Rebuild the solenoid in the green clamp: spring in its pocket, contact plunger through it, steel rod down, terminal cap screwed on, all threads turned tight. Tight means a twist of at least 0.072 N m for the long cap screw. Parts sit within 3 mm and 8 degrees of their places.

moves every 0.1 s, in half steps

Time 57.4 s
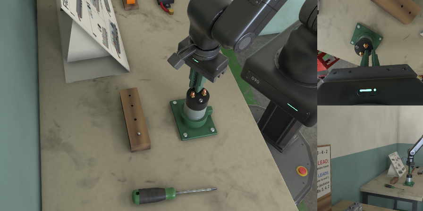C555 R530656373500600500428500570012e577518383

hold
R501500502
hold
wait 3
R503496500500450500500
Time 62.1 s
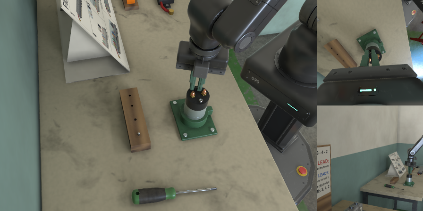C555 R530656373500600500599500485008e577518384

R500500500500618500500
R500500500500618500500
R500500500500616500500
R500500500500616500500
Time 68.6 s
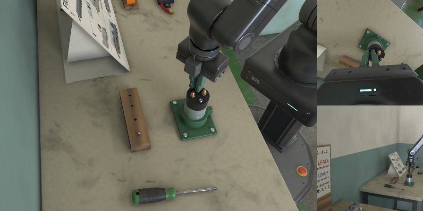C555 R530656374500600500568500427008e577519383

R499500498498616501500
R499500498500616500500
R500500500500616500500
R500500500498616501500
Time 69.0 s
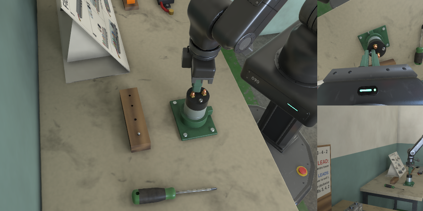C555 R530656373500600500486500401008e577519383

R500500500498618501500
R500500500500618500500
R500500500500616500500
R500500500500616500500
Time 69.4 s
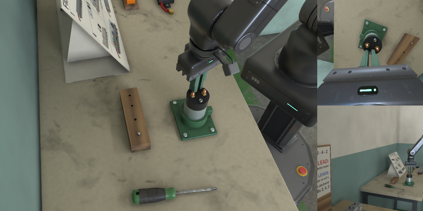C555 R530656373500600500414500449008e577519383

R500500500500618500500
R500500500501618502500
R500500500501616502500
R500500500500616500500
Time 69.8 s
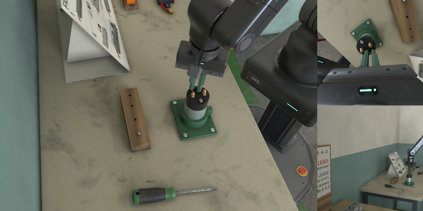C555 R530656373500600500406500535008e577519383

R501500502500608500510
R501500502500568500504
hold
hold
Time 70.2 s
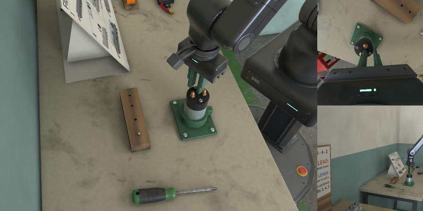C555 R530656373501600500428500570018e577519383

hold
hold
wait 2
R502494499498452501500
R502492499498402501500
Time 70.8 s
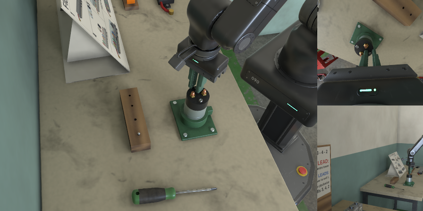C555 R530656373500600500419500558012e577518383

R501494502500384500500
R501498502500384500500
R500498500500384500500
R502498499500382500500
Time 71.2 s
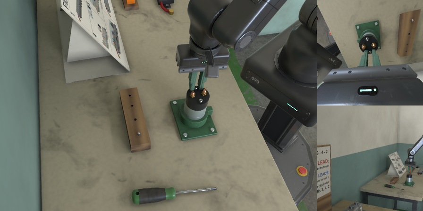C555 R530655373500600500401500485012e578518384

R502500499500382500500
R501500502500384500500
R501500502500384500500
R501500502500384500500
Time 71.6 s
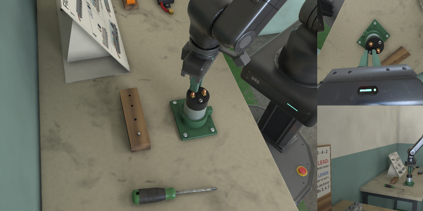C555 R530655373500600500460500408012e578518384

R502500499500382500500
R502498499500382500500
R500498500500384500500
R501500502500384500500
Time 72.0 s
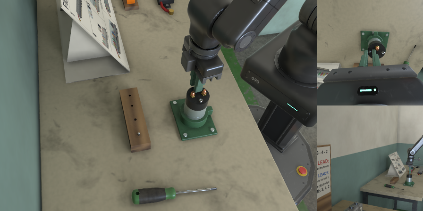C555 R530655373500600500546500411012e578518384

R501500502500384500500
R503498500500384500500
R503498500500382500500
R501500502500382500500
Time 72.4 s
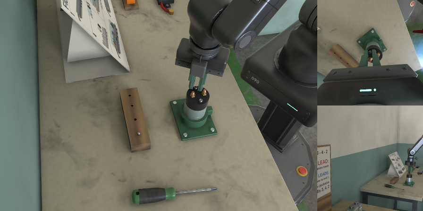C555 R530655373500600500598500480012e578518384

R500500500500384500500
R500500500500384500500
R503500500500382500500
R503498500500382500500
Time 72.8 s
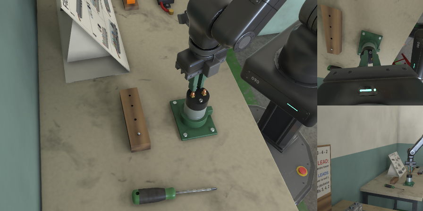C555 R530655373501600500577499564012e578518384

R500498500500384500500
R500500500498384501500
R501504502498384501500
R501506502500392500488
